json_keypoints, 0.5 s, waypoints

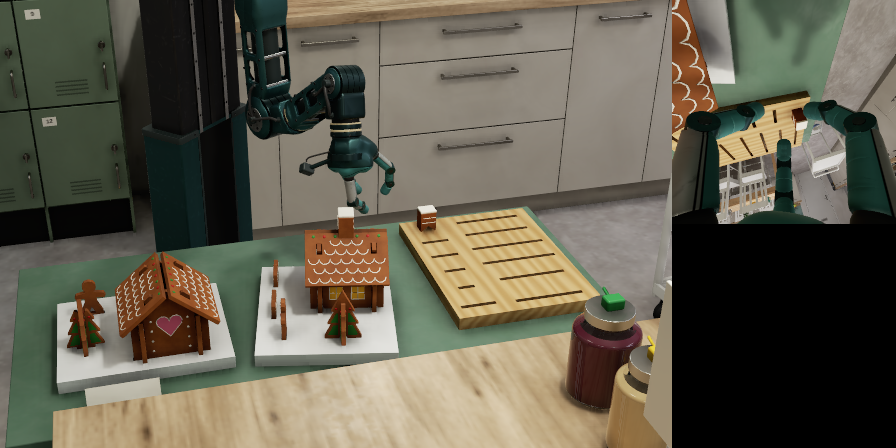R 346 -38 157, 8 41 -91, -22 90 39, 50, tips 0 -33 152, 29 17 153, -29 17 153. Base. Camera 1236 -1546 1030, -47 74 -47, 84 53 -1
{"arm": {"points": [336.3, -87.2, 265.5, 354.0, -69.0, 143.2, 338.4, -6.5, 170.1], "thumb": [0.0, -33.3, 152.3], "index": [28.7, 16.6, 152.6], "middle": [-28.6, 16.5, 152.6]}, "base": [0.0, 0.0, 0.000]}

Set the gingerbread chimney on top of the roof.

{"arm": {"points": [396.8, 88.3, 238.0, 417.5, 77.1, 115.2, 371.3, 129.5, 122.7], "thumb": [0.0, -33.6, 152.8], "index": [28.9, 16.9, 152.9], "middle": [-28.8, 16.9, 152.7]}, "base": [0.2, 0.0, 0.000]}
